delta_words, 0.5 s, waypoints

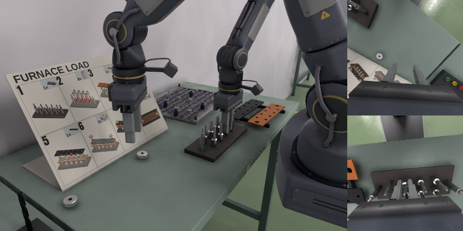R 169 373 780, 0 100 0, -59 0 -81, 16. L -92 272 549, 0 100 0, -13 0 -99, 44. Base. Camera 418, 0 39 92, 100 1 0

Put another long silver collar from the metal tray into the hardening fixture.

R down 7 away 1 tipaway 0 open 15 L right 0 B500500500
